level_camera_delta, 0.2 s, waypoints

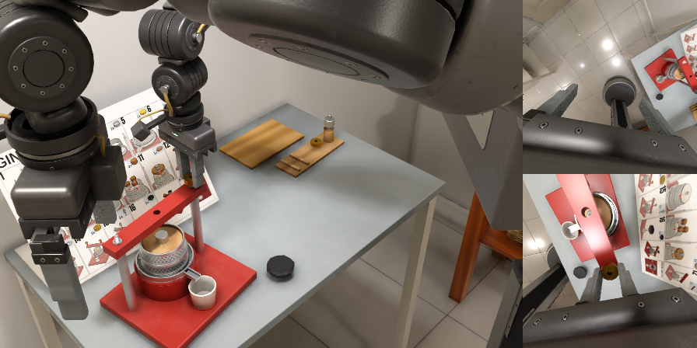R -149 688 892, 0 100 0, -71 0 71, 28. L -168 391 390, 0 100 0, 1 0 100, 110. Base. Camera 909, -2 61 79, 100 2 0

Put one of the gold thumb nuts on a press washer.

R500501500500562500490 L500500500 B500500500
